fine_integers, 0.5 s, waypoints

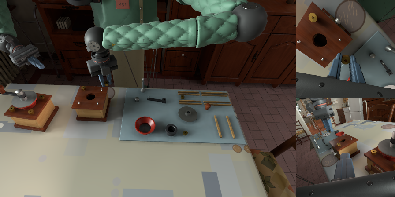R 324 -470 184, 70 68 -22, 70 -72 0, 0. L 480 -192 165, 0 0 -100, -23 97 0, 19. Base. Camera 1078 -175 716, -63 19 -75, 26 97 3
32380,-47041,18389,-19879,-8073,-15875,0,48015,-19185,16503,3565,-31207,0,1863,0,0,0

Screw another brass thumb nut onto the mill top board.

32353,-47024,18333,-19879,-8062,-15872,10,46222,-21634,16828,10851,-29427,51,852,-3,-11,-3
